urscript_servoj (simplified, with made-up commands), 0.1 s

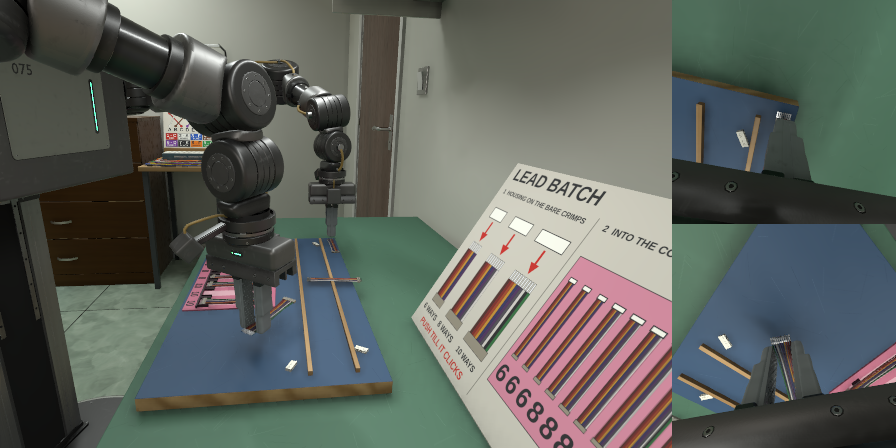R joints 102 22 -117 92 -64 10 88, 563 -185 61, 1 5 -100, -95 31 0, 17. L joints 99 33 -115 87 -68 8 73, 577 290 45, 2 -3 -100, 95 32 1, 0. Torso joints 643. Camera 750 -638 339, -16 95 -28, 98 18 2
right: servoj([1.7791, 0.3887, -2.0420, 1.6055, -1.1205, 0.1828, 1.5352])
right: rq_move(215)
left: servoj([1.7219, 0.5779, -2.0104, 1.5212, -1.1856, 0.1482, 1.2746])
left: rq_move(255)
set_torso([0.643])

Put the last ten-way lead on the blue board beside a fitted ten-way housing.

right: servoj([1.8144, 0.3174, -2.1113, 1.5935, -1.0676, 0.2413, 1.0771])
right: rq_move(255)
left: servoj([1.7210, 0.5778, -2.0106, 1.5206, -1.1848, 0.1480, 1.2741])
